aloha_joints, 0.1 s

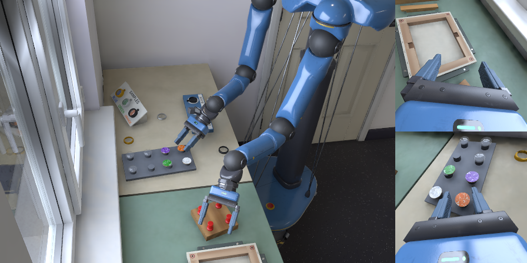R joints -36 9 92 -20 -48 -156, 588 82 48, 78 25 -57, 31 -95 0, 49. L joints 24 27 80 -20 -57 -156, 671 551 118, 56 56 -60, 71 -71 0, 90. Torso joints 641. Base. Camera 1112 1255 1238, -34 -67 -65, -91 42 4
[0.423, 0.464, 1.401, -0.344, -1.002, -2.723, 0.96, -0.627, 0.155, 1.604, -0.345, -0.845, -2.722, 0.52, 0.641, 0.000, 0.000, 0.000]

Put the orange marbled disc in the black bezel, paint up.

[0.423, 0.464, 1.401, -0.344, -1.002, -2.723, 0.96, -0.628, 0.153, 1.598, -0.347, -0.839, -2.719, 0.52, 0.641, 0.000, 0.000, 0.000]
